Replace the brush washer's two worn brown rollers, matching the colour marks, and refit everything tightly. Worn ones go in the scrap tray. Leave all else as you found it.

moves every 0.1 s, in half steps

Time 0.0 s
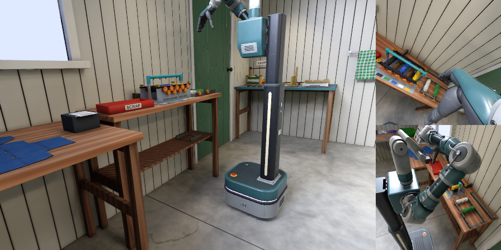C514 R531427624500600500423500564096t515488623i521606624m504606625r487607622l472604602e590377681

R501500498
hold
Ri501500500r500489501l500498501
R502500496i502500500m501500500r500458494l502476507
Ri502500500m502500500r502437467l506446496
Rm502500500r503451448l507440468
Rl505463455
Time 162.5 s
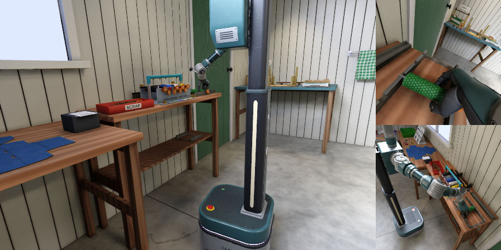C514 R525537697478596517560499580038t515520624i524574626m506574625r491540566l478540559e583441647

Rt500504500i500494500m500495500
Rt500499500i500499500m500499500
Rt501519495i499489497m500491497r500501499l501500499
Rt504540485i498480494m499482493r500500497l501500498
Rt506552473i497473490m499475488l501500497
Rt506550474m499476489r500500497
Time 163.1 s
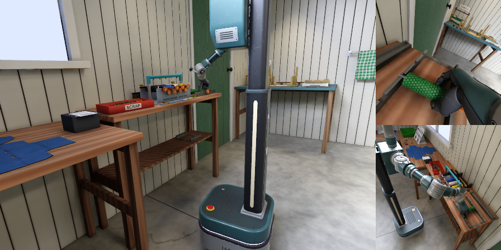C514 R525538697478596517560499580032t515524624i524572625m506571625r491540563l479540557e583441647

Rt507550474i497471490m499474489r500500497l500500498
Rt506548475i497472490m498475489l500500498
Rt505544479i497474492m498477491r499500497l500500498
Rt504538484i497478494m499481493l500501498
R500494496t504531489i499482495m501485494r500501497l500501498
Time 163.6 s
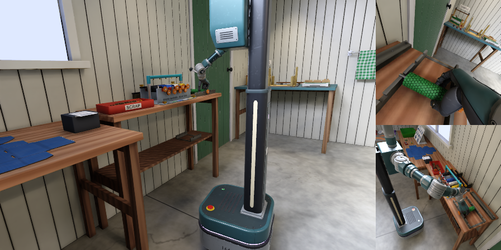C514 R525538697478596517560499580032t515524624i523572626m505571625r490540559l479540554e583441647

R502478496502500501500t503523493i499486497m501488496l500501498
R502462496503500504500t502519495i499488497m500490497r500501498l500501498
R504448496t501517496i499489498m500491498
R509442491501500503500t502523494i499486497m500489497r499501499
R520428483t503532490i498483496m500486495r500502499
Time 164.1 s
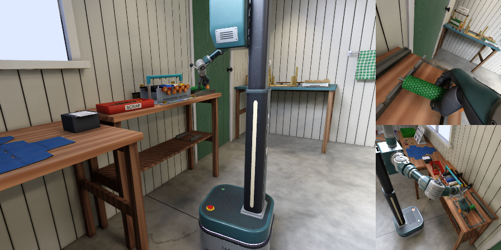C514 R526529697477596518560500580034t515522624i524571626m506570625r490541557l478542551e589439646

R528420476502500501500t504537486i498481494m499484493
R527428478
R520448483t505535487m499484494
R510472489t505536486
hold
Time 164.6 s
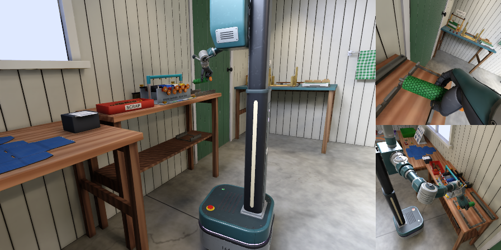C514 R531514692476595518560500580032t515523624i524571625m506570625r490543556l478542551e601437642

Rt504534488i498482495m500485495
Rt504532489m500486495
R501496494t504530489i498483495
R497490474502500501500t504529491i498484496m500487496
R490484448504500500500t504528491i498485496m500488496
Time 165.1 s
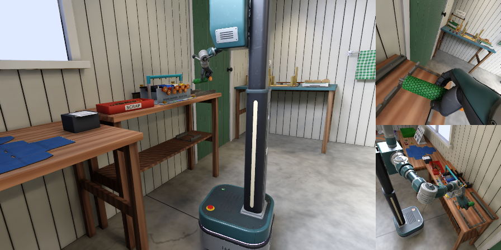C514 R531514691476595519560499580033t515523624i524571626m506570625r490543556l478542551e602437642

R484476416507500499500
R479470395509500500500
R477466385509500500500i498484496
R477466385507500499500t503530490m499487495
R477468385507500499500e453494519
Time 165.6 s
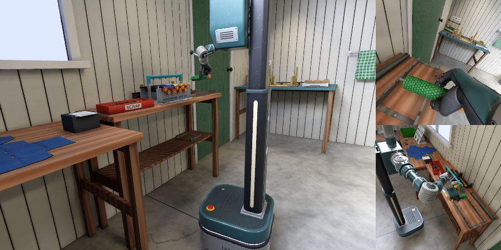C514 R526507666477594525560493580033t515523624i523572626m506570625r490543556l478542551e599437643

R473472385507500499500
R465476388505500498500i499483495
R455482390504500497500t504531489m500486495
R443488395
R435496398i498483495e354490505
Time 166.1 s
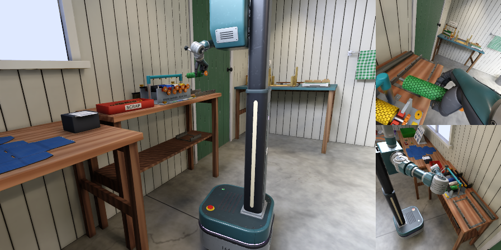C514 R516501639478593530560488579033t515523624i524571626m506570625r490543556l478542551e574437648

R431500402
R430498404
R431500402
R431496402e347446439
R432498403e358436426
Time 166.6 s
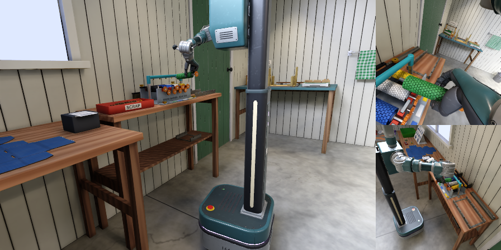C514 R497502615478593530560488579033t515523624i524571625m506570625r490543556l478542551e534431640

R430496404e370436412
R428502408498500499500e386446402
R425508422497500496500e406452403
R421526465492500489500e444484438
R419544510488500485500e476516477
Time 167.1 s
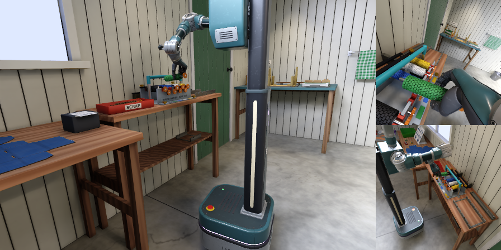C514 R478504595481594529560487579033t515523624i524571625m506570625r490543556l478542551e506419617

R428548540488500487500
R442536544493498492500
R454524537
R463516528498498499500
R478508516500500500500
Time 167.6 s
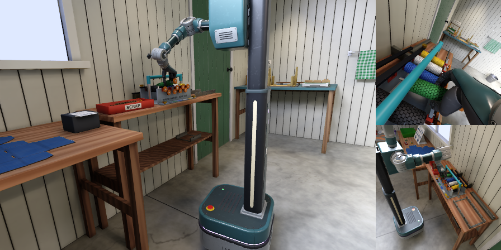C514 R463513604489597522559488580033t515523624i524571625m506570625r490543556l478542551e504425616

hold
hold
hold
R496498500
R491500504
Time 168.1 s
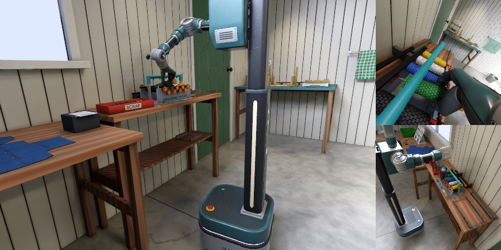C514 R462513606489597523559488580033t515523624i524571625m506570625r490543556l478542551e504426616

R490502506
R491500504
R491498504
R491496504
R492498503
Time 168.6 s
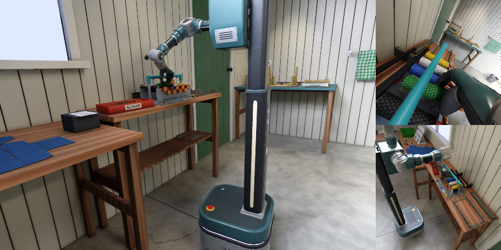C514 R459514608489597522559488580033t515523624i524571625m506570625r490543556l478542551e504426616

R494498504
hold
hold
hold
R495500502503498504500
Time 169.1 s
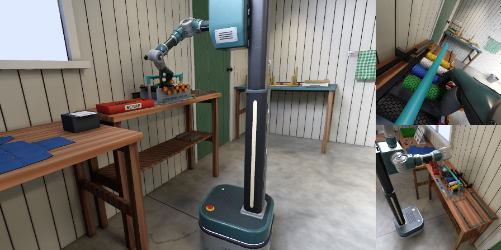C514 R458514608488597522559488580033t515523624i524571625m506570625r490543556l478542551e504427616

R489504504504498506500
R492512503506500510500
R496516498509500513500e499522502
R502518496511500514500e502530505
R502518496510500512500e499532502
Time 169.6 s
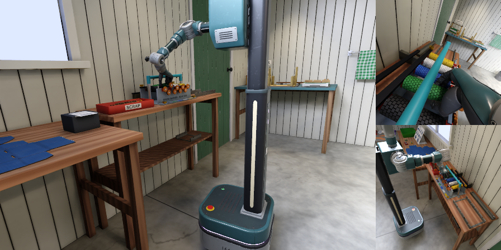C514 R456518610479594529559489580033t515523624i524571625m506570625r490543556l478542551e504430616

R502518496509500509500
R502516496507500508500
R503512499
R503512499501500503500t504532489i498482495
hold
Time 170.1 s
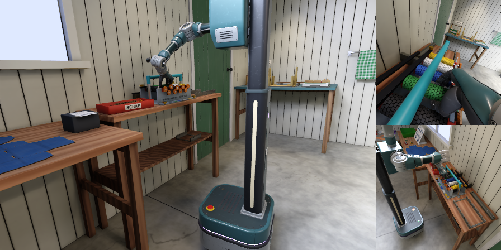C514 R456519609475591533560487579032t516523624i524572625m507570625r490543556l478542551e503433615

hold
R501506498504500496500
R501504498511500492500
R501506498510500494500
R501506498
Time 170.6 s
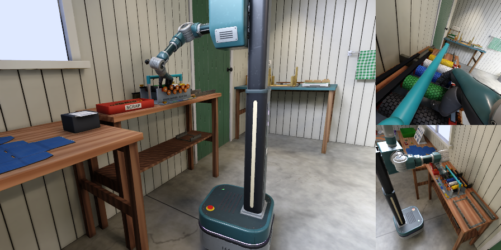C514 R456520610479590538559480578032t516523624i524571625m506570625r490543556l478542551e501435612

hold
R501506498500500500500
hold
hold
R501502498t503522494i498488497m499491497
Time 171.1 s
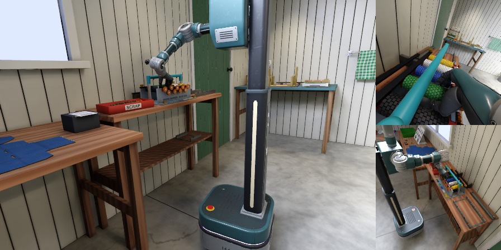C514 R456520610479590539559480578032t516523624i524571625m507570625r490543556l478542551e501435612

R502500496t501507499i499496500m500497500
R502498496t500499500i500501500m500501500
R502496496t500499500m500502500
R502498496t500498499i500502499m500502499
Rt500498500i500502500m500503500
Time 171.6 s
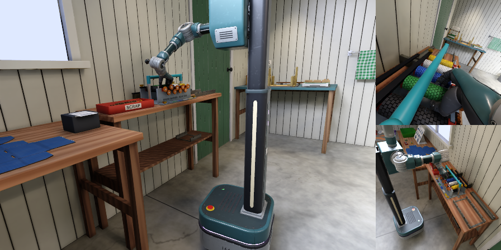C514 R456519610479590538559481578036t516522624i524574625m506571625r490543556l478542551e501434612

Rt500492500i500505500m500507500r500499502l500499501
Ri500504500m500509500r500499504l500499502
Rt499491500i500501500m500510501l501498505
Rm500511501r500499506
Rt499490500m500511501l500499504
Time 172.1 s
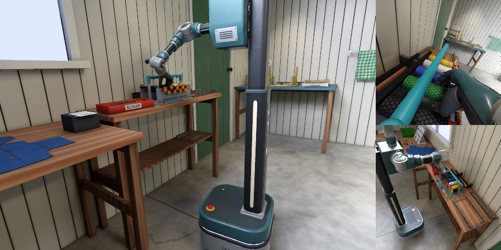C514 R456519609479590538559481578040t516520624i524577626m507574625r491541562l479539556e501434612

Rt499489500m500512501r500499505l500500503
Rm499511501r499500502l500500502
Rt498489499m499511501r499500502l500500502
Rt498489499r500500501
Rt498488500
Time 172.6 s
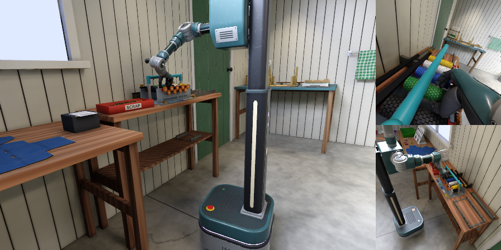C514 R456518609479590539559481578041t516521623i524577626m506577625r490540566l478539559e501434612

R502504496t497487500
R501488498t497486500
R502464496t497486500m499509502
R512438490496500500500
R522422482489500499500t499495500m500498500
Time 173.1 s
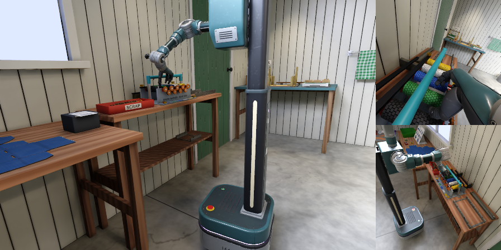C514 R457512609479591537559482579059t513507624i524577626m505587626r490540566l478539559e502429614

R531414482482494495500t501507501m501492499
R533418488479486492500t502505501i500498500m501498499
R523438503482476491500t502509500i500495500m500495499
R512462517486468493500t501512500i500495500m500491500
R503476526488464492500t500511500i500495500m500488500
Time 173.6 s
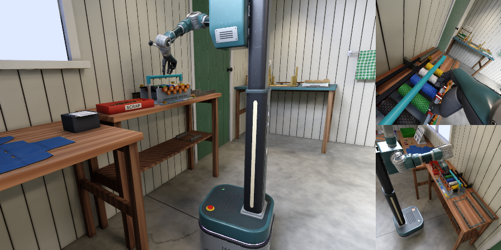C514 R463495608480596518542492590039t515519625i524572626m506575625r490540566l478539559e514415624

R500478527490462493500t501512498i499492498m500494498r500500499l501500499
R500478527491462491500t500499500i500498500m500499500r499500500l501500500
R501476525491462491500t500502500i500499500m500498500
R497478528493464492500t502522494i499490498m500488497r500500498l500500499
R492482529495464493500t499500500i500501500m500499500r501500500l500500501
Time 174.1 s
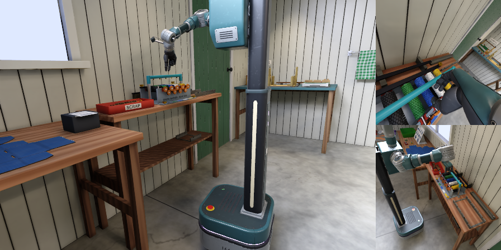C514 R463489616485599504510498599013t516535622i523562624m506564623r490540565l479539559e527410632

R480488535497462492500t499495501m500502501r500500501l500500501
R471494539497460492500r500500501l500500501
R464498545499460493500
R461500545501460494500
R459500546503460495500t500499500
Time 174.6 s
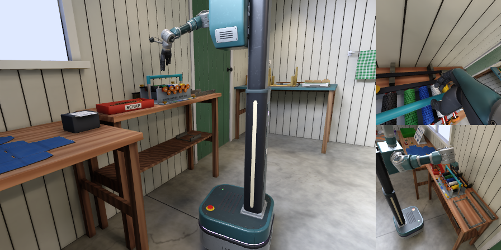C514 R455489627492600498475500597029t515525624i523569625m506569625r490540566l478539560e535410637

R459500546504460496500
R460502545504460497500
R460502545502460496500e503510504
R459500546503460495500
R459498546504460496500
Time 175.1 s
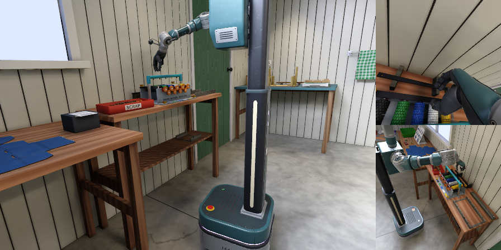C514 R444489640498600498443501582029t515525624i523569625m506569625r490540566l478539560e537412638

R460504545504460496500
R461512545504462497500
R460542543505466498500
R463574537505472498500
R474600525503482499500
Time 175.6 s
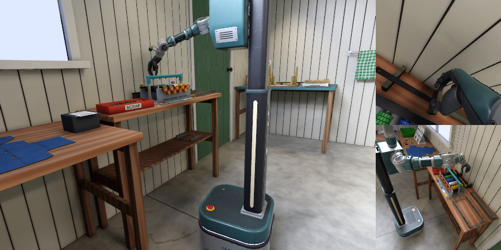C514 R434500652501600501421501561029t515524624i523569625m506569625r490540566l478539560e532420638

R484608514502492501500
R491594504
R496568500e483556494
R499534497
R501512498
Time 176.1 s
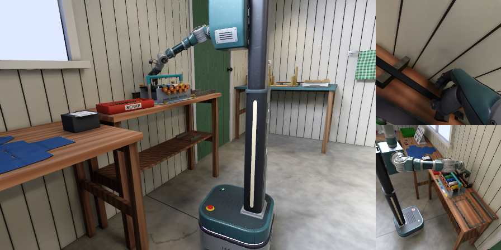C514 R431518654501600501420500560029t515524624i523569625m506569625r490540566l478539560e527434636

hold
hold
hold
R502500496
R502504496
R503516495
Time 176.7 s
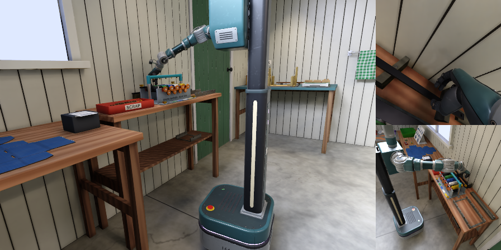C514 R431518654501600501420500560029t515524624i523569625m506569625r490540566l478539560e527434636

R504526496
R504530497
R503526499
R502522496
R503518495
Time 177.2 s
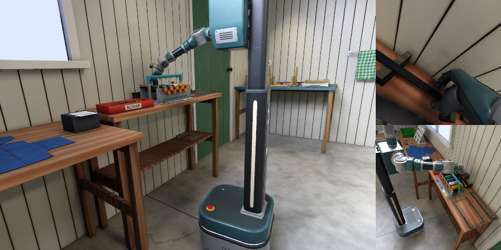C514 R432526653501600501420500560029t515524624i523569625m506569625r490540566l478539560e526438635

hold
R501500498
Rt500502500i500499500m500498500
Rt500507500i500493500m500493500
Rt501506500i500495500m500497500
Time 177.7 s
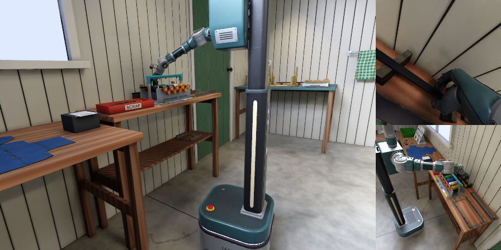C514 R432526654501600501420500560021t515529624i523565625m506565625r490540566l478539560e525439635

Rt503523493i499489497m500490496r500500498l500500498
Rt500502500i500498500m500497500r500499500l501500500
Rt499500500m500499500r500500501
Rt502524490i498487496m499488495r500500499l500500499
Rt507545472i497476489m499478487r500500497l500500497
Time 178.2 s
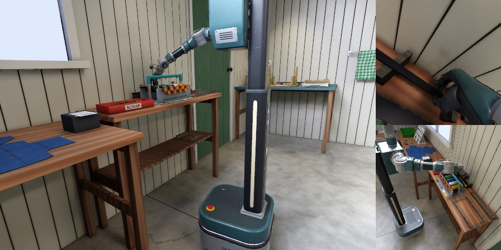C514 R432526653501600501420500560012t515534623i523562625m506562624r490540565l479539559e525439635

Rt510552461i496471484m498473483r500500497
Rt509550463i494472485m501474484r500500497l501501497
Rt508550464i491472486m502474485r500500497
Rt508546469i495473487m500475487r500500497l501501498
Rt507543472i496474488m500476488r500500497l500500498
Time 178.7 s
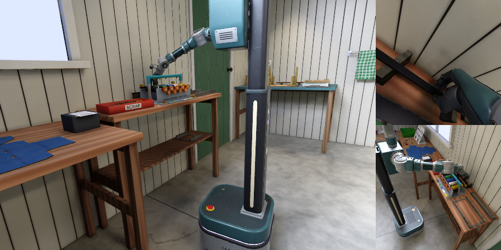C514 R432526654501600501420500560011t516536623i524562625m505562624r490540560l479540554e525439635

R502498496499500502500t505539478i496477490m500479490l500500498
R502492496496500504500t504533483i497481492m500482491r500501497l500500498
R503482499490502506500t503530485i496482493m502484492l500501498
R503466499489502508500t502528487i495484494m503486493
R501450498489500508500t502526488i496485494m500487494r499501499l500501499
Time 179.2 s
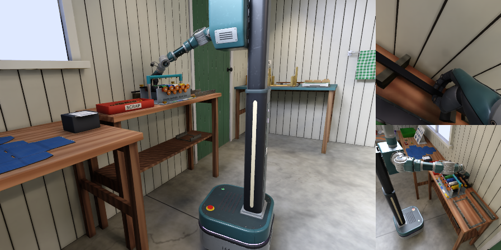C514 R432522654496600495420500560012t516535623i524562625m507562624r490541557l478541552e528438637

R502430496l500501499
R501416498496500503500t502529487i497484494m498486494r500502499
R500422496t503532485i497482493m498484493
R502444496t503533484i497481492m499484492
R502470496
